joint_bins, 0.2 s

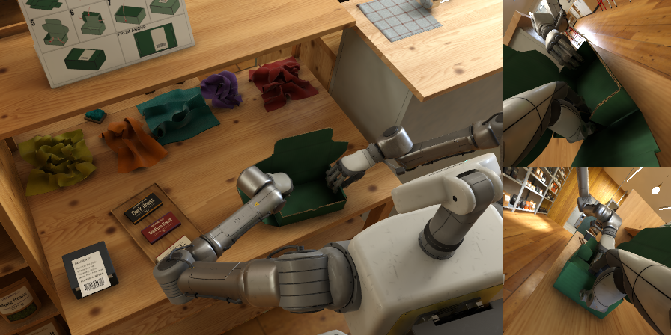R joints 59 53 -104 89 -3 31 52, 524 -105 42, -2 37 -93, -6 93 37, 5, tips 18 43 132, 25 63 134, 6 64 133, -11 66 130. L joints 29 40 -56 111 44 -51 -20, 554 93 19, 25 4 -97, -18 98 0, 0, tips 17 -41 134, 24 -56 133, 6 -55 132, -12 -54 130. Torso joints 803. Base. Camera -277 500 1433, 55 -21 -81, -29 -95 5

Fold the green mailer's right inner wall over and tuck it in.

148 125 109 135 118 111 147 0 126 125 130 128 131 129 128 129 129 128 128 128 128 128 128 128 128 128 128 0 128 127 129 128 128 128 128 128 128 128 128 128 128 128 128 128
